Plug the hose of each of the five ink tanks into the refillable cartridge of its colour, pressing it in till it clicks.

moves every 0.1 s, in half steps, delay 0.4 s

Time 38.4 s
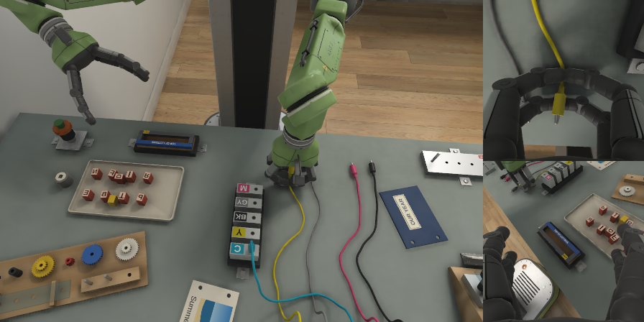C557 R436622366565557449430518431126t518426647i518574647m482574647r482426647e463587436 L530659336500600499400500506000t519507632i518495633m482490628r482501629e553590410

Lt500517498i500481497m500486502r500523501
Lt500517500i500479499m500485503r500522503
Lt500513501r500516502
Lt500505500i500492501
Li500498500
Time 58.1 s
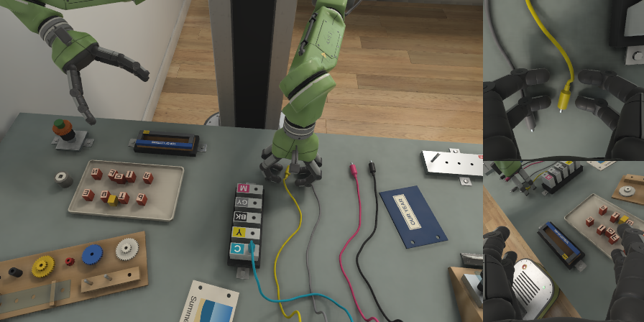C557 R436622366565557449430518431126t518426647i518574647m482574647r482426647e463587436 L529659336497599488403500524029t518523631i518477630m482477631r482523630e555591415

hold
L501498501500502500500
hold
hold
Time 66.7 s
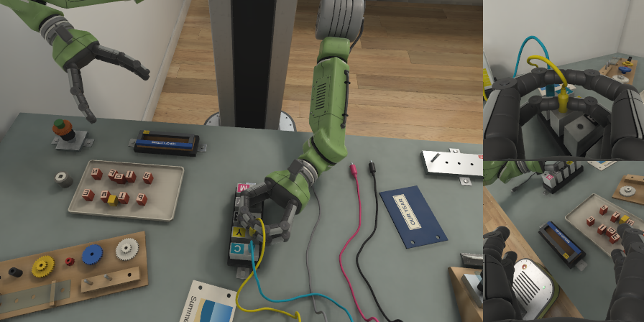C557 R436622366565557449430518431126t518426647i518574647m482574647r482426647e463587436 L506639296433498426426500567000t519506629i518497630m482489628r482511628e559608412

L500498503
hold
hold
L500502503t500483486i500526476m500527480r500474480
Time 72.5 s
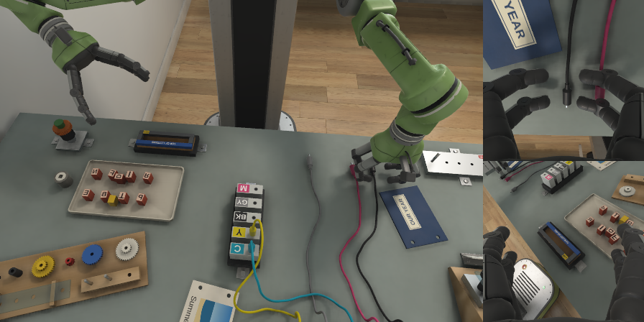C557 R436622366565557449430518431126t518426647i518574647m482574647r482426647e463587436 L580658336500600500401500510030t519524631i518478630m482478630r482523630e569592413

L500504503t500496500i500505500m500505500r500495500
Lt500496500i500505500m500505500r500495500
L501504501t500496500m500505500
Lt500496500i500505500m500505500r500495500
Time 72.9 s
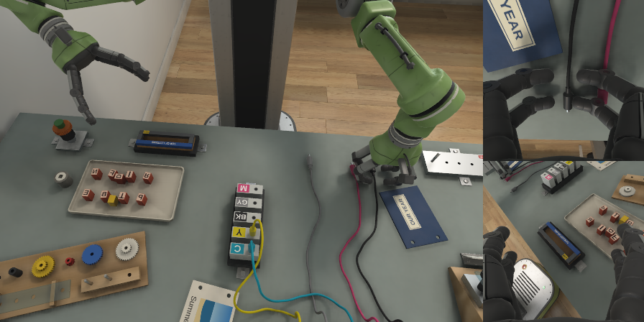C557 R436622366565557449430518431126t518426647i518574647m482574647r482426647e463587436 L580659336500600499401501510021t519520631i518483630m482483630r482518630e569593413

Lt500496499i500505500m500500501r500500501
Lt500496500m500499500r500501500
Lt500496500i500505500
Lt500496500i500505500
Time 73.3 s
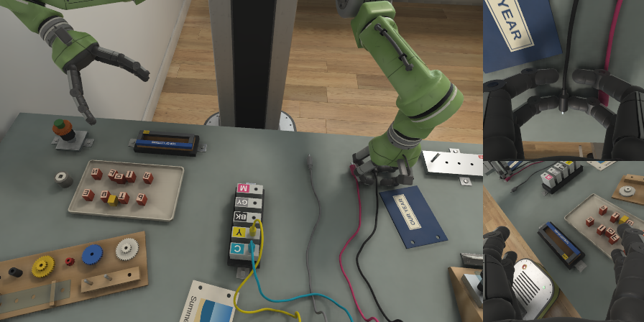C557 R436622366565557449430518431126t518426647i518574647m482574647r482426647e463587436 L580660336500600499401500510011t519515631i518488630m482488631r482513630e569593413

Lt500496500
Lt500496500i500505500
Lt500495500i500505500
Lt500495499i500506499
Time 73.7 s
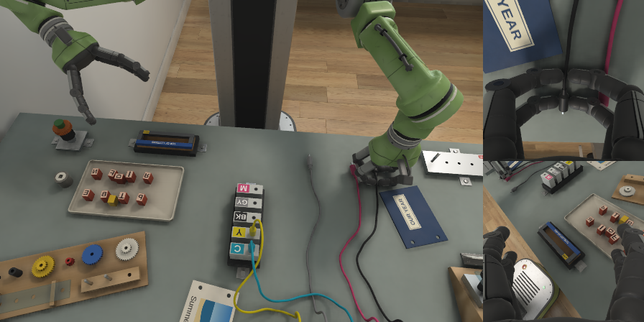C557 R436622366565557449430518431126t518426647i518574647m482574647r482426647e463587436 L580660336500600500401500510001t519511631i518493630m482487631r482514630e569593413

Lt500495496i500508495m500507497r500493497
Lt500486489i500521483m500520487r500480488
Lt500479481i500530471m500530477r500471478
L500494500497500500500t500477480i500532468m500531474r500470475
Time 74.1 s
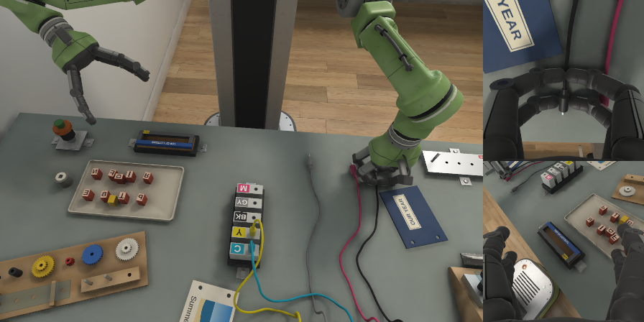C557 R436622366565557449430518431126t518426647i518574647m482574647r482426647e463587436 L580660336500600499401501510000t519509633i518494633m482487631r482515630e569593413

L499486499492500499500t499478481i500531470m500530475
L496474496484502500500r500470476
L491462492477506504500
L482452489468510509500
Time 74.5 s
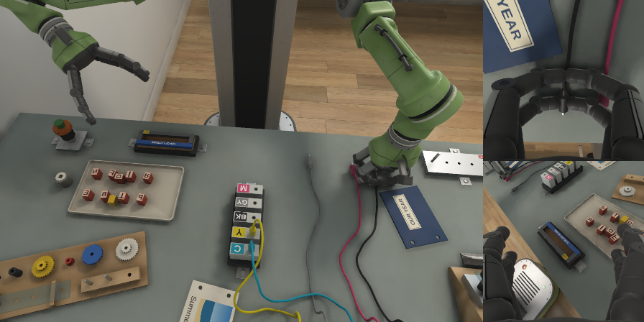C557 R436622366565557449430518431126t518426647i518574647m482574647r482426647e463587436 L580660336500600499401501510000t519507630i518496630m482490629r482512629e569593413

L475448487464514513500
L467448484462520518500
L461452481462526520500
L457460482463528522500
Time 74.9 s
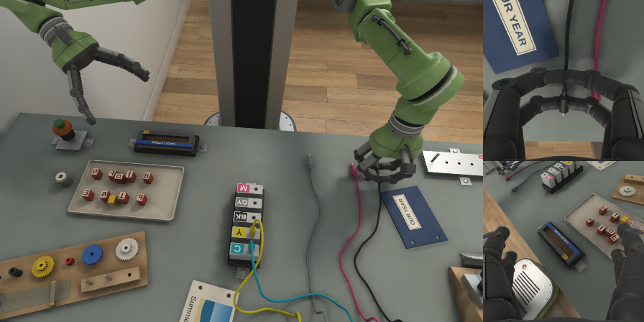C557 R436622366565557449430518431126t518426647i518574647m482574647r482426647e463587436 L578652333497598482401499514000t518507630i518496631m482491629r482512629e568594421

L456466483465526523500
L453468483465526523500
L452470481463528522500
L446474481462526523500
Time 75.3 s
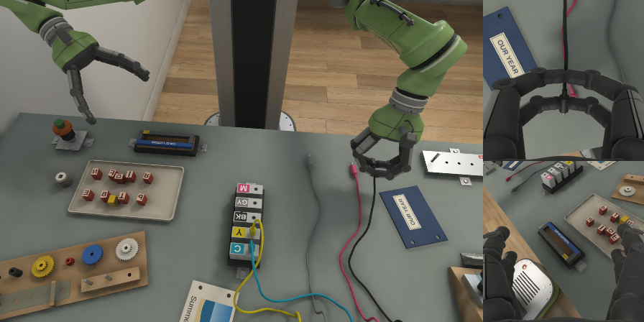C557 R436622366565557449430518431126t518426647i518574647m482574647r482426647e462587436 L569641329478588458406492533000t518507630i518496631m482491629r482512629e568597430

L443476481460524525500
L442480479460522525500
L438482478460522525500
L431484476459518526500
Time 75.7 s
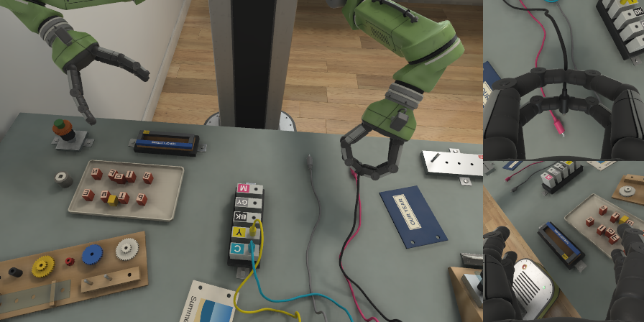C557 R436622366565557449430518431126t518426647i518574647m482574647r482426647e462587436 L557635324455569443416489553000t518507630i518496631m482491629r482512629e567600434

L424486474459514529500
L412490473459510529500
L403494469459504529500
L396502467463496525500
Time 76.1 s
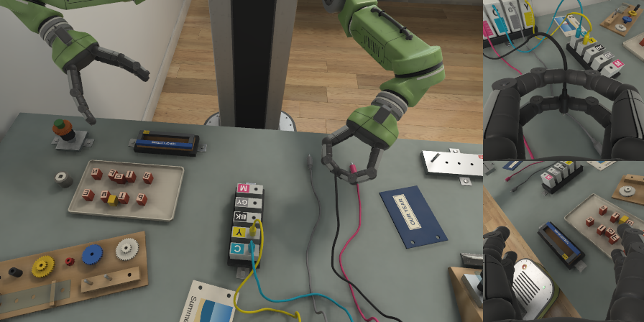C557 R436622366565557449430518431126t518426647i518574647m482574647r482426647e463587436 L543630318436540435427493568000t518507630i518496631m482491629r482512629e567604434

L396510467472492520500
L411522472484492512500
L432528477494492505500
L458526486
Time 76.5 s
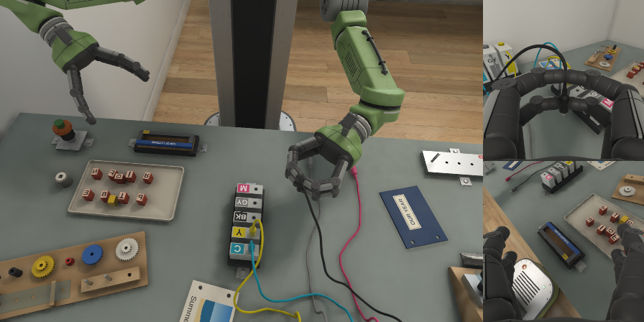C557 R436622366565557449430518431126t518426647i518574647m482574647r482426647e463587436 L522627311429506430430500571000t518507631i518496631m482491629r482512629e565609430

L478520493503498500500
L492510499
hold
L501498501
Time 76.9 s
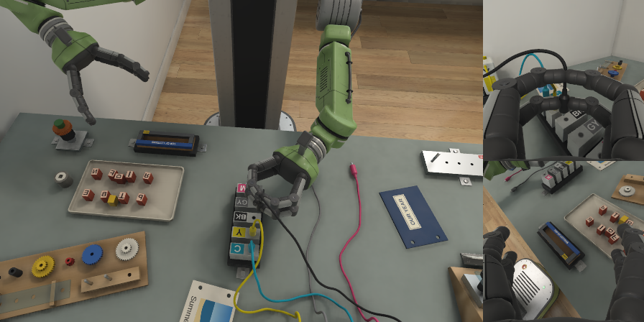C557 R436622366565557449430518431126t518426647i518574647m482574647r482426647e463587436 L508632305433497426426501567000t518507631i518496631m482491629r482512629e561611424

hold
hold
hold
hold
L503502500
